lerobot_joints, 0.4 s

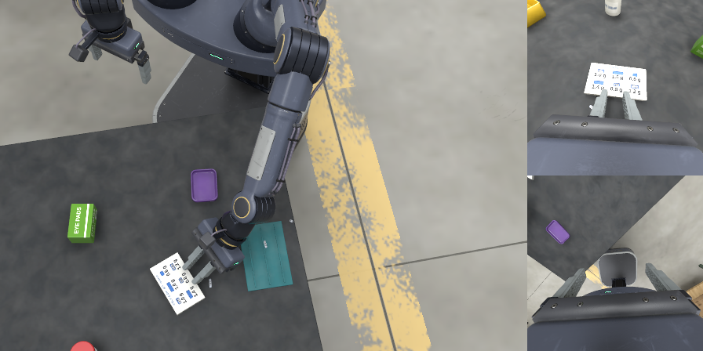R joints -42 32 -9 76 -12 84 36, 445 -3 250, 0 0 -100, 0 -100 0, 110. L joints 16 52 -5 69 41 27 96, 707 306 20, 63 -32 -71, -45 -89 0, 27. Torso joints 466. Camera 995 586 1383, -38 -17 -91, -47 88 3
{"right_j1.pos": -42.3, "right_j2.pos": 32.0, "right_j3.pos": -9.5, "right_j4.pos": 76.0, "right_j5.pos": -11.7, "right_j6.pos": 83.9, "right_j7.pos": 36.2, "right_grip.pos": 100, "left_j1.pos": 16.0, "left_j2.pos": 52.2, "left_j3.pos": -4.5, "left_j4.pos": 69.5, "left_j5.pos": 41.2, "left_j6.pos": 27.1, "left_j7.pos": 96.3, "left_grip.pos": 25, "t1.pos": 465.5}

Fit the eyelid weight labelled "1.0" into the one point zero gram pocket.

{"right_j1.pos": -42.3, "right_j2.pos": 32.0, "right_j3.pos": -9.5, "right_j4.pos": 76.0, "right_j5.pos": -11.7, "right_j6.pos": 83.9, "right_j7.pos": 36.2, "right_grip.pos": 100, "left_j1.pos": 16.4, "left_j2.pos": 51.5, "left_j3.pos": -4.8, "left_j4.pos": 67.2, "left_j5.pos": 39.5, "left_j6.pos": 32.3, "left_j7.pos": 95.5, "left_grip.pos": 25, "t1.pos": 465.5}
